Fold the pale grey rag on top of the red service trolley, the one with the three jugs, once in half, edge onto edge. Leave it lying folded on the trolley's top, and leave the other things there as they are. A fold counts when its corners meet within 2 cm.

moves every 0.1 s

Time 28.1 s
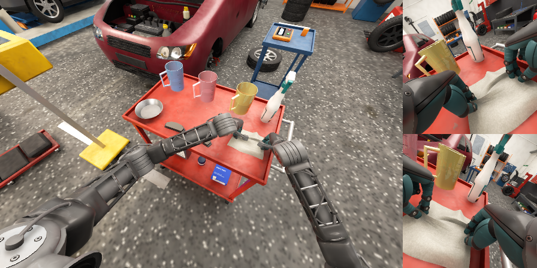C558 R575643324488599511549496587001t515540624i524559627m506553625r490540566e596620211 L546646340515599495451503413000t519463624i525449626m506448623r490459564e441621294

Rt498490502i500497499 Lr500500501
Rt498489502i500497499m501520506
R499512495t498482502i500504499m500526506
R497510496t499480502i500506499m500528505
R496507497t499479502m500527505
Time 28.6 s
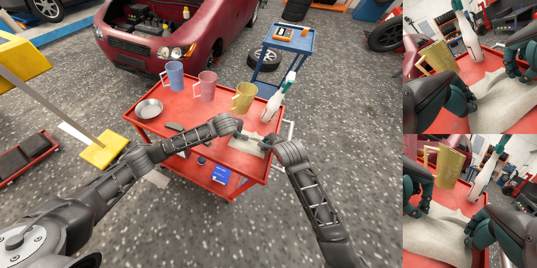C558 R575643323488599511549496587009t515535624i524560625m506560625r490540566e596620211 L546646340515599495451503413000t519463624i525449626m506448623r490459564e441621294

R496504498t499481501m500525504
R497501498
R497495498t501505499m500503499
R498489499t502522497i499496499m500485496r500501499
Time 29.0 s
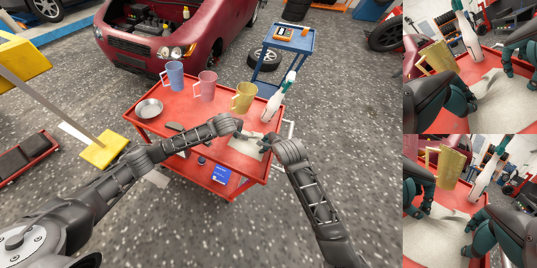C558 R574641323489599510549497587038t514519625i524563625m506581629r490540566e596619212 L546645340515599495451503413000t519463624i525449626m506448624r490459564e441621294

R499486500t504536491i498490497m499475493r500500497
R499488499t500505500i500500501m500492499r500500501
R498493499m500497501
R499498499r500500502
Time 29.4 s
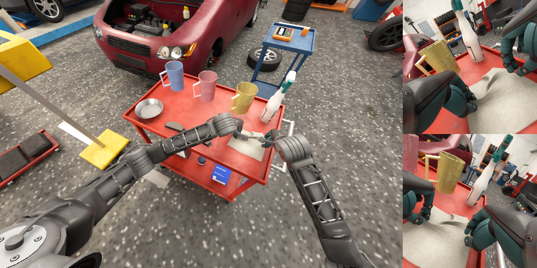C558 R574636324488599510549497587011t515537623i524560625m506564625r490540566e596618214 L546645340515599495451503413000t519463624i525449626m506448624r490459564e441621294

Ri500502500m500498500
hold
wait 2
R499502497
R498502497
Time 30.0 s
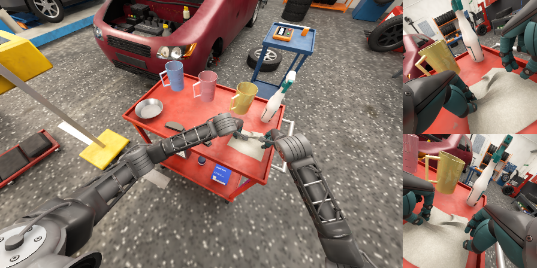C558 R574636324488599510549497587016t515531625i524562625m506563625r490540566e596618214 L546646340515599495451503413000t519463624i524449626m506448624r490459564e441621294

hold
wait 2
L497508497t496501501i499501500m500497502r500500501
L497506497t496503501i500495500m500493502
L498504498t497506500i500491500m500490501r500500501
